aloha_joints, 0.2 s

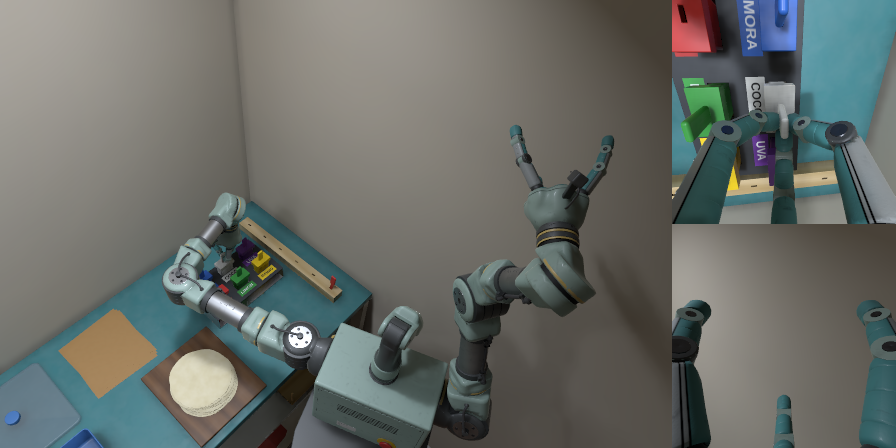R joints 164 -16 34 57 33 -147 165, 230 -145 982, 96 21 18, 27 -86 -44, 142, tips 0 -82 147, 71 41 147, -71 41 147. L joints 96 89 -91 94 -141 124 60, 338 626 138, -8 15 -99, -17 97 16, 3, tips 0 9 146, 10 -6 146, -7 -4 146. Torso joints 382. Base. Camera -511 -8 1533, 62 19 -76, 37 -93 7
[1.669, 1.556, -1.581, 1.638, -2.467, 2.169, 1.051, 0.02, 0.000, 0.009, 0.146, 0.010, -0.006, 0.146, -0.007, -0.004, 0.146, 2.859, -0.281, 0.594, 0.997, 0.571, -2.573, 2.872, 1.00, 0.000, -0.082, 0.147, 0.071, 0.041, 0.147, -0.071, 0.041, 0.147, 0.382, 0.000, 0.000, 0.000]

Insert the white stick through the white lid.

[1.659, 1.560, -1.586, 1.642, -2.454, 2.146, 1.066, 0.00, 0.001, -0.003, 0.139, -0.005, 0.006, 0.135, 0.003, 0.002, 0.140, 2.859, -0.281, 0.594, 0.997, 0.571, -2.574, 2.872, 1.00, 0.000, -0.082, 0.147, 0.071, 0.041, 0.147, -0.071, 0.041, 0.147, 0.382, 0.000, 0.000, 0.000]
